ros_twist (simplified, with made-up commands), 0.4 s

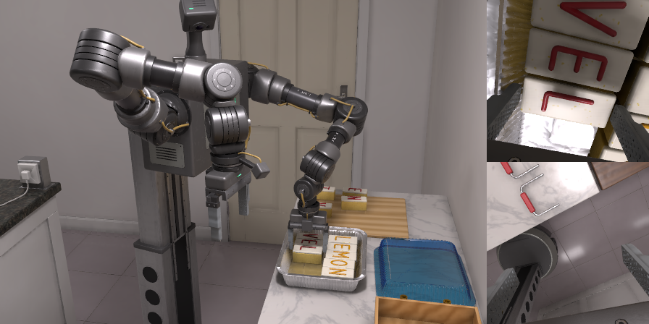R 413 -481 419, 0 0 -100, 0 -100 0, 110. L 372 89 55, 0 0 -100, 97 24 0, 96. Base. Camera 910 -1368 932, -43 83 -35, 89 45 -3

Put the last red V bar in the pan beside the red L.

right_twist: {linear: {x: 0.000, y: 0.000, z: 0.000}, angular: {x: 0.00, y: 0.00, z: 0.00}}
right_gripper: {position: 0.110}
left_twist: {linear: {x: -0.026, y: 0.109, z: 0.097}, angular: {x: 0.00, y: 0.00, z: 0.00}}
left_gripper: {position: 0.107}
cmd_vel: {linear: {x: 0.000, y: 0.000}, angular: {z: 0.000}}
